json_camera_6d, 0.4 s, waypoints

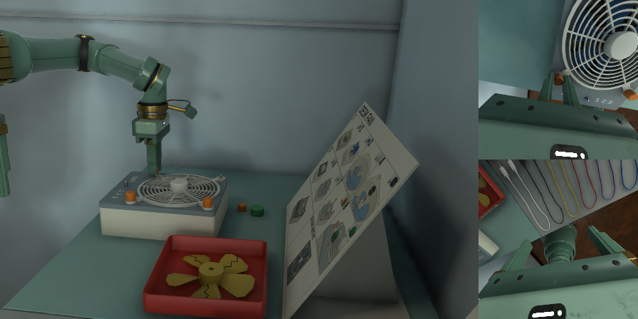R -299 47 438, -3 95 31, -37 28 -89, 110. L -197 18 995, -3 95 31, -11 31 -94, 18. Base. Camera 1205, 3 -95 -31
{"right": {"position": [-0.299, 0.047, 0.438], "rotation": [0.929, 0.146, -0.341, -0.369, 0.280, -0.886], "gripper": 0.110}, "left": {"position": [-0.197, 0.018, 0.995], "rotation": [0.994, 0.061, -0.096, -0.110, 0.309, -0.945], "gripper": 0.018}, "base": [0.000, 0.000, 0.000]}

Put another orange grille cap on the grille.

{"right": {"position": [-0.299, 0.047, 0.438], "rotation": [0.929, 0.145, -0.341, -0.369, 0.280, -0.886], "gripper": 0.110}, "left": {"position": [-0.197, 0.018, 0.995], "rotation": [0.994, 0.062, -0.096, -0.110, 0.309, -0.945], "gripper": 0.032}, "base": [0.000, 0.000, 0.000]}
